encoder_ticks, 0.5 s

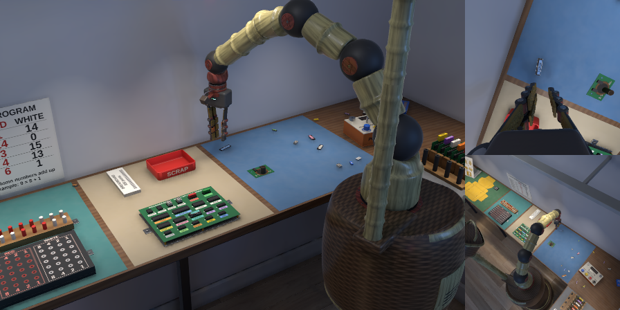R joints 2 37 23 67 1 53 75, 737 -27 88, -1 1 -100, -98 -21 1, 27. Torso joints 248. Base. Camera -520 1213 990, 60 -63 -49, -73 -69 -1
2076,2464,2314,2810,2055,2653,2905,27,248,0,0,2048

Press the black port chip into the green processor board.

2118,2527,2309,2762,2046,2641,3006,27,248,0,0,2048
